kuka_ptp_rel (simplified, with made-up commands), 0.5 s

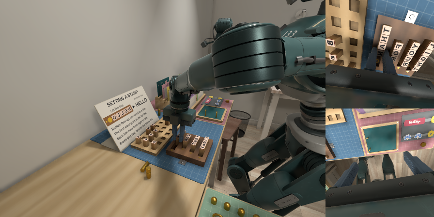R joints 95 39 -76 126 103 -101 88, 331 -118 232, 0 0 -100, 0 -100 0, 110. L joints 94 50 -114 109 -95 69 -36, 423 226 41, 0 0 -100, -100 10 0, 15. Torso joints 378. Base. Camera 281 717 387, 35 -84 -40, -92 -38 -1

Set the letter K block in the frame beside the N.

L: PTP_REL {A1 0.27, A2 -0.08, A3 0.16, A4 0.10, A5 0.20, A6 0.37, A7 0.12}
L: GRIP(30.1)
